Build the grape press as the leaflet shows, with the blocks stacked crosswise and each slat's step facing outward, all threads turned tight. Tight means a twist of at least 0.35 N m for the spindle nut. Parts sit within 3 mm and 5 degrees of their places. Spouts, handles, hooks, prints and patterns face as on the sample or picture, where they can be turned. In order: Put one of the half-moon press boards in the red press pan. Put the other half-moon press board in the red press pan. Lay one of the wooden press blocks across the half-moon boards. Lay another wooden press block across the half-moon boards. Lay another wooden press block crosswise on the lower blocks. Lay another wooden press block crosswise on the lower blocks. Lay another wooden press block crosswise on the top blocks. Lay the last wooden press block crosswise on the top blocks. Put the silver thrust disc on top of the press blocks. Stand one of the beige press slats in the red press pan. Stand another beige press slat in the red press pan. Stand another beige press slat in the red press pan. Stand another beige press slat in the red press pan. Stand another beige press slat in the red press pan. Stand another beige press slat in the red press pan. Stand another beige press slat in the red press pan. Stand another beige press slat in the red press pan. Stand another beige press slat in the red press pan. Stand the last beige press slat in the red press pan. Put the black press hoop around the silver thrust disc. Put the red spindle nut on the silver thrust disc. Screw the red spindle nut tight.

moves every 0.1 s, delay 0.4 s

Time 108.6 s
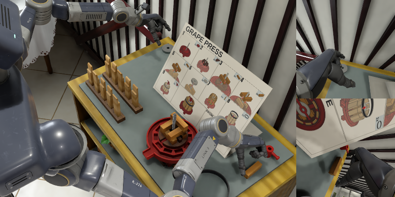C547 R593763423535582455579500561067t515491624i515602625m506544574r490540566l479539560e517718360 L524747574561576476463500407062t515506624i515401626m507457574r490460566l479461560e410690538

L500528501500492498500
L498517499500495499500e507512494
L498507498
L498501499
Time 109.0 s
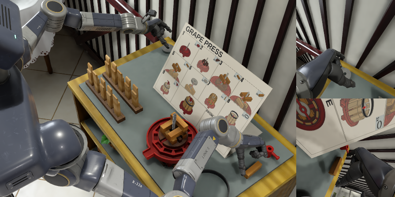C547 R593762423535582455579500561067t515491624i515602625m506544574r490540566l479539560e517718360 L528759582569572489484500401062t515506624i515401626m507457574r490460566l479461560e419694535

hold
hold
hold
hold
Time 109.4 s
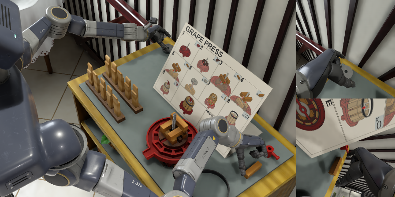C547 R593762423535582455579500561067t515491624i515602625m506544574r490540566l479539560e517718360 L528765582570571493490500401062t515506624i515401626m507457574r490460566l479461560e422700533

L499499497
hold
L499500498
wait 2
R500510500500499500500t500505501i500494501
R500519499t500513501i500487501
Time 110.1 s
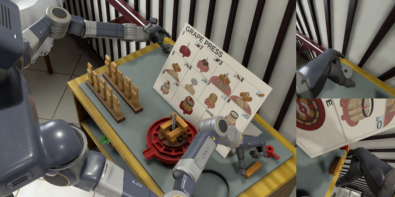C547 R593762423535582455579500561067t515491624i515602625m506544574r490540566l479539560e517718360 L528765582570571493490500401062t515506624i515401626m507457574r490460566l479461560e422700533

R500520499t500512500i500487500
R500515499t500509499i500490499
R499508500t500507499i500497499
Rt501501500i501498500
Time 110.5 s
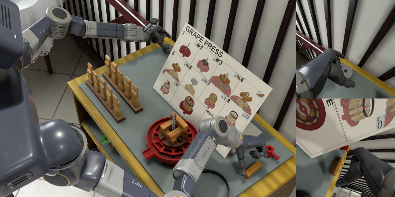C547 R593764423536582455579500562065t515492624i515601625m506544574r490540566l479539560e517719360 L528766582570571493490500401062t515506624i515401626m507457574r490460566l479461560e422700533

Rt502507501i501492501m500500498r500500498l500500498
Rt502512501i502486501m500500497r500500497l501500497
Rt502513500i502486500m500500497r500500497
R499501499t502515500i501484500m500500497r500500497l501501497
